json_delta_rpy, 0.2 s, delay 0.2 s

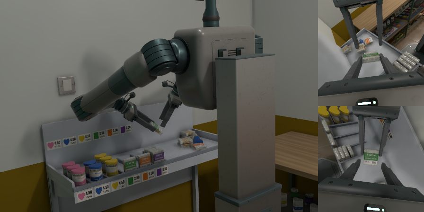R 562 -111 185, 40 30 -87, 83 -53 21, 81. L 593 -63 163, -25 -73 -63, -84 49 -24, 66. Base. Camera -992 999 630, 80 -56 -19, -58 -81 -5

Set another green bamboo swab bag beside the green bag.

{"right": {"position": {"x": -7.4, "y": -30.9, "z": -17.5}, "rotation": {"roll": 0.5, "pitch": 6.3, "yaw": -11.5}, "grip": 0.66}, "left": {"position": {"x": -17.0, "y": 37.2, "z": -1.0}, "rotation": {"roll": 6.4, "pitch": -7.6, "yaw": -7.2}, "grip": 0.50}}
